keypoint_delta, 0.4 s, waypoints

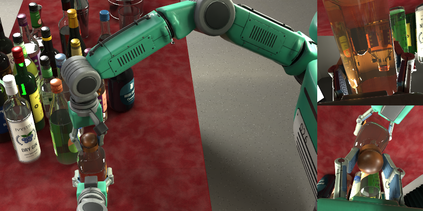R -169 846 806, 0 100 0, -93 0 -37, 42. L -169 970 807, -10 34 94, -99 0 -10, 73. Base. Camera 1068, 1 66 75, 100 -1 0

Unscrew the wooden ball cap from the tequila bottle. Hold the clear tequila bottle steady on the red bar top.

R500499500459501528545501472 L500500500509500500490500498 B500500500
